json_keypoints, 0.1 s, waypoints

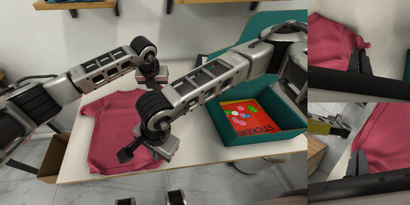R 250 -37 836, -7 -1 -100, 69 72 -6, 2. L 506 -80 859, 19 -24 -95, -31 -93 17, 4. Base. Head -8 50. Camera 116 -11 1247, 64 -9 -77, -14 -99 0
{"right": {"points": [258.3, -34.9, 955.4, 241.9, -44.6, 836.4, 257.3, -28.5, 835.0]}, "left": {"points": [482.6, -51.3, 973.5, 502.3, -91.1, 861.3, 509.7, -68.9, 857.3]}, "base": [0.0, 0.0, 0.000], "head": [-0.139, 0.874]}

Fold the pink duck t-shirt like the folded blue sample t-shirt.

{"right": {"points": [257.1, -27.4, 961.4, 242.5, -37.7, 842.3, 256.1, -23.0, 841.1]}, "left": {"points": [484.9, -33.6, 980.2, 502.9, -76.7, 869.0, 509.6, -52.5, 863.6]}, "base": [0.2, 0.0, 0.000], "head": [-0.135, 0.872]}
